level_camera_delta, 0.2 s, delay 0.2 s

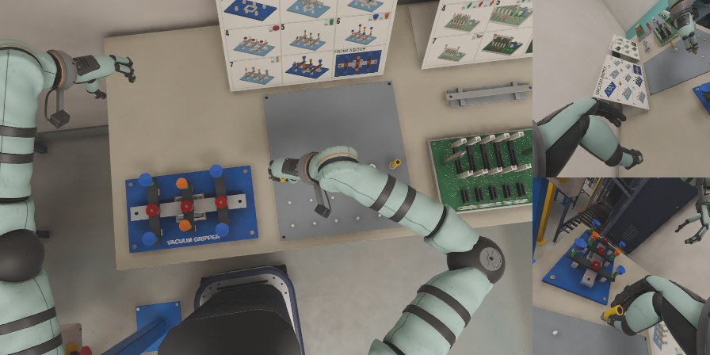R 33 900 156, 0 100 0, -95 1 31, 6, tips 13 28 104, 21 48 105, 5 45 105. L -299 746 311, 0 100 0, -79 0 -62, 50, tips 13 -8 105, 20 -71 106, 5 -71 106. Base. Camera 1042, 0 99 17, 100 0 0

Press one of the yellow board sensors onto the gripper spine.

R405487481501510501494t501516494i498491496m499492496 L500500500t500500500i500499500m500499500 B500500500
